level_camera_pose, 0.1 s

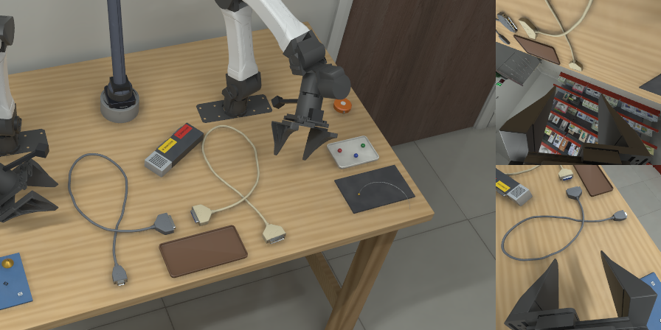R -247 1488 1139, 69 72 -2, 15 -18 -97, 75. L 289 1454 1293, -10 70 -71, 94 30 16, 75. Camera 2391, 10 76 65, 99 -13 0
R438872535569572498515482403075 L572864573490570429594530516075

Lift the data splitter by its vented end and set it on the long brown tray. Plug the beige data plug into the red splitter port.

R448873539563577506530483406075 L573864567490577437594529521075
